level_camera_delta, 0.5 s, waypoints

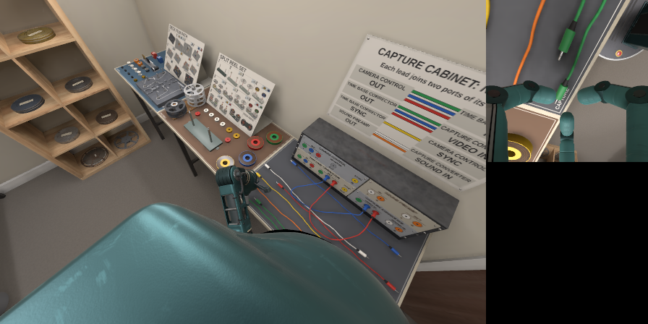R 6 718 303, -2 100 0, -80 -2 -60, 30, tips 0 -24 137, 20 12 136, -20 12 137. Base. Camera 1614, 0 84 55, 100 0 0

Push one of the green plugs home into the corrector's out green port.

R504538493500502500501t500500500i500500500m499500500 B500500500
